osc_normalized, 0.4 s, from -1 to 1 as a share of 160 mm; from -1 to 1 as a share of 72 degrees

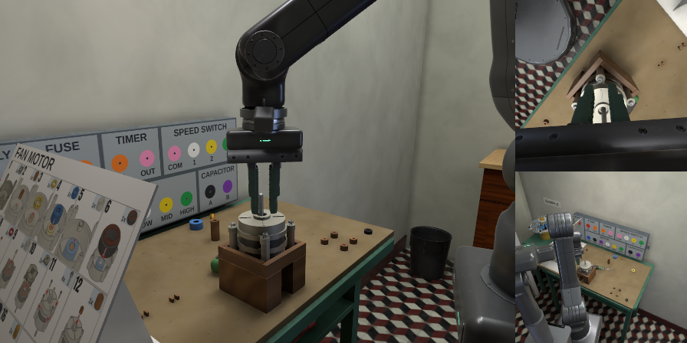R 463 117 193, 0 0 -100, 87 49 0, 18. Base. Camera 243 608 381, 41 -88 -24, -91 -42 -1

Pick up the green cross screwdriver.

[0.233, -0.134, 0.156, 0.056, 0.023, -0.098, 0.06, 0.000, 0.000, 0.000]
